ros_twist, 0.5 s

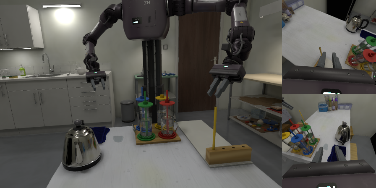R 397 -188 240, 65 54 -53, 64 -77 0, 40. L 548 376 253, 52 -48 -71, -68 -74 0, 21. Base. Camera 1196 294 395, -93 -29 -22, -28 96 -4

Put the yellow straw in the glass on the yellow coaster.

right_twist: {linear: {x: 0.001, y: 0.000, z: 0.000}, angular: {x: 0.00, y: 0.00, z: 0.00}}
right_gripper: {position: 0.040}
left_twist: {linear: {x: 0.067, y: 0.030, z: -0.057}, angular: {x: 0.00, y: 0.00, z: 0.13}}
left_gripper: {position: 0.021}
cmd_vel: {linear: {x: 0.000, y: 0.000}, angular: {z: 0.000}}
